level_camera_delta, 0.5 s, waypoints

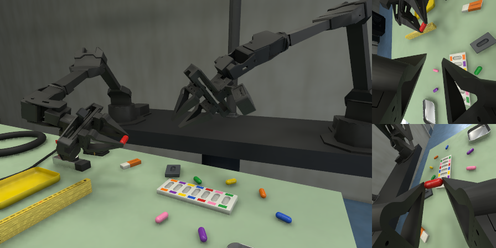R -151 168 483, 93 37 -2, -15 34 -93, 30. L -16 125 486, -73 67 -13, 54 68 50, 27. Camera 301, 0 26 96, 100 2 0

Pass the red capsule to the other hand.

R501495500502501493498 L424513497471516506500
